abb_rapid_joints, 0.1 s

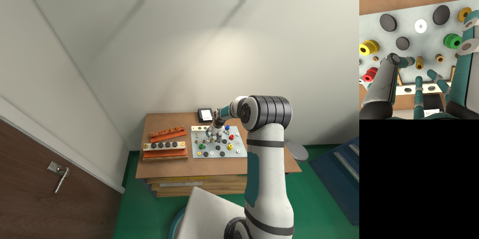R joints -19 47 96 0 37 -34, 588 187 923, 0 0 -100, 60 80 -1, 40, tips 0 -28 147, 112 -37 129, 16 22 146, -17 23 146, -110 -36 132. Torso joints 796. Base. Camera 15 218 1738, 60 25 -76, 39 -92 0
MoveAbsJ [-19.5,46.9,96.1,-0.1,37.1,-33.5], vmax, fine, tool0;
g_MoveTo 40.2;
Set_thumb [0.0,-28.3,146.7];
Set_index [112.4,-36.7,129.4];
Set_middle [16.3,22.3,146.2];
Set_ring [-16.9,22.7,146.3];
Set_little [-109.9,-35.7,131.9];
Set_torso [796.0];
Set_base [0.0,0.0,0.0];

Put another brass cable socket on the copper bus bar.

g_MoveTo 40.4;
Set_thumb [0.0,-27.5,146.4];
Set_index [111.7,-36.7,129.9];
Set_middle [16.3,22.5,146.1];
Set_ring [-16.5,22.7,146.4];
Set_little [-111.4,-36.6,130.3];
